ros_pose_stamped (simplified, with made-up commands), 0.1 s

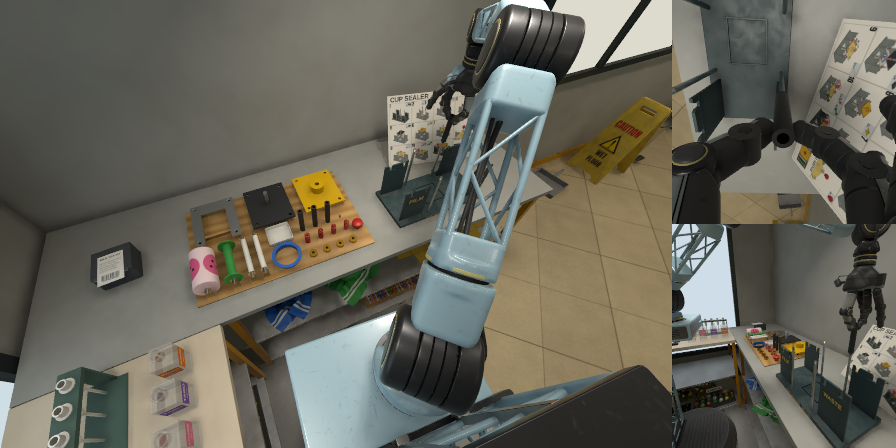R 736 -515 312, 2 0 -100, 100 8 2, 12, tips 0 -20 175, 30 95 176, 0 16 177, -30 95 176. Base. Head -19 53. Camera 10 179 887, 57 -20 -80, -33 -94 0
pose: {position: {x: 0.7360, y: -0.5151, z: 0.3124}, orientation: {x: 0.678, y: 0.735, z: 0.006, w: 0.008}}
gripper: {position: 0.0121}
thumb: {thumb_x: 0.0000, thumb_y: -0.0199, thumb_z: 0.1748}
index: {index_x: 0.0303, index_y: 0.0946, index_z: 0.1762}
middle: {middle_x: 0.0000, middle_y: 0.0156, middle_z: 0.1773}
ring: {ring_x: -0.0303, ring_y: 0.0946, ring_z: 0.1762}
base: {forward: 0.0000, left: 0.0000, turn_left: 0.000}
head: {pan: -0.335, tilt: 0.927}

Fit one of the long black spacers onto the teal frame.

pose: {position: {x: 0.7361, y: -0.5152, z: 0.3061}, orientation: {x: 0.678, y: 0.735, z: 0.006, w: 0.008}}
gripper: {position: 0.0000}
thumb: {thumb_x: 0.0000, thumb_y: -0.0028, thumb_z: 0.1676}
index: {index_x: 0.0303, index_y: 0.0944, index_z: 0.1762}
middle: {middle_x: 0.0000, middle_y: -0.0115, middle_z: 0.1643}
ring: {ring_x: -0.0303, ring_y: 0.0944, ring_z: 0.1762}
